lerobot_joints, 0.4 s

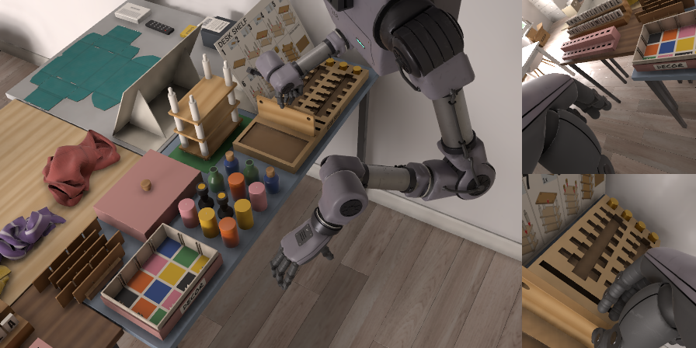R joints -37 13 108 -4 -96 149, 101 -402 138, 10 9 -99, -80 -59 -13, 16, tips 15 31 124, 22 63 125, 5 62 125, -11 40 67, -27 38 60. L joints -22 12 136 8 -81 0, 333 301 322, -6 7 -100, -99 13 7, 96, tips 15 12 123, 26 -105 124, 5 -106 125, -16 -106 122, -40 -102 103. Torso joints 725. Base. Camera 564 931 1377, -17 -65 -75, -93 35 -9
{"right_j1.pos": -36.7, "right_j2.pos": 13.0, "right_j3.pos": 107.8, "right_j4.pos": -4.0, "right_j5.pos": -96.1, "right_j6.pos": 149.3, "right_grip.pos": 17, "right_thumb_x.pos": 15.2, "right_thumb_y.pos": 31.0, "right_thumb_z.pos": 123.9, "right_index_x.pos": 21.8, "right_index_y.pos": 62.5, "right_index_z.pos": 125.3, "right_middle_x.pos": 5.0, "right_middle_y.pos": 62.5, "right_middle_z.pos": 125.2, "right_ring_x.pos": -11.3, "right_ring_y.pos": 40.3, "right_ring_z.pos": 66.5, "right_little_x.pos": -27.1, "right_little_y.pos": 37.9, "right_little_z.pos": 59.9, "left_j1.pos": -21.8, "left_j2.pos": 12.3, "left_j3.pos": 136.3, "left_j4.pos": 8.3, "left_j5.pos": -80.6, "left_j6.pos": 0.4, "left_grip.pos": 100, "left_thumb_x.pos": 15.0, "left_thumb_y.pos": 12.0, "left_thumb_z.pos": 123.1, "left_index_x.pos": 25.9, "left_index_y.pos": -105.4, "left_index_z.pos": 124.4, "left_middle_x.pos": 5.0, "left_middle_y.pos": -106.2, "left_middle_z.pos": 125.3, "left_ring_x.pos": -16.1, "left_ring_y.pos": -106.3, "left_ring_z.pos": 121.7, "left_little_x.pos": -39.7, "left_little_y.pos": -102.0, "left_little_z.pos": 103.2, "t1.pos": 724.9, "forward.pos": 0.0, "left.pos": 0.0, "turn_left.pos": 0.0}

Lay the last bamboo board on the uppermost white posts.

{"right_j1.pos": -36.0, "right_j2.pos": 12.4, "right_j3.pos": 105.7, "right_j4.pos": -4.4, "right_j5.pos": -94.5, "right_j6.pos": 149.2, "right_grip.pos": 17, "right_thumb_x.pos": 15.1, "right_thumb_y.pos": 31.0, "right_thumb_z.pos": 123.9, "right_index_x.pos": 21.8, "right_index_y.pos": 62.8, "right_index_z.pos": 124.6, "right_middle_x.pos": 5.0, "right_middle_y.pos": 62.6, "right_middle_z.pos": 125.2, "right_ring_x.pos": -11.3, "right_ring_y.pos": 40.3, "right_ring_z.pos": 66.7, "right_little_x.pos": -27.1, "right_little_y.pos": 37.9, "right_little_z.pos": 60.1, "left_j1.pos": -21.8, "left_j2.pos": 12.3, "left_j3.pos": 136.3, "left_j4.pos": 8.3, "left_j5.pos": -80.6, "left_j6.pos": 0.4, "left_grip.pos": 100, "left_thumb_x.pos": 15.0, "left_thumb_y.pos": 11.9, "left_thumb_z.pos": 123.1, "left_index_x.pos": 25.9, "left_index_y.pos": -105.4, "left_index_z.pos": 124.4, "left_middle_x.pos": 5.0, "left_middle_y.pos": -106.2, "left_middle_z.pos": 125.3, "left_ring_x.pos": -16.1, "left_ring_y.pos": -106.3, "left_ring_z.pos": 121.7, "left_little_x.pos": -39.7, "left_little_y.pos": -102.0, "left_little_z.pos": 103.2, "t1.pos": 724.9, "forward.pos": 0.0, "left.pos": -0.1, "turn_left.pos": 0.0}
